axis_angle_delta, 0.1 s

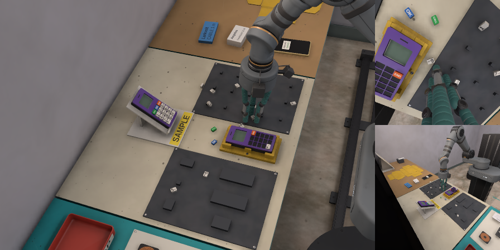R 458 -153 799, 7 6 -100, 96 -27 5, 22. Camera 265 735 1830, 27 -59 -76, -94 -34 -7

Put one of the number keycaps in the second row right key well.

position: 0.0 0.0 0.0; rotation: -0.09 -0.34 0.94 0.1; gripper: 1.6
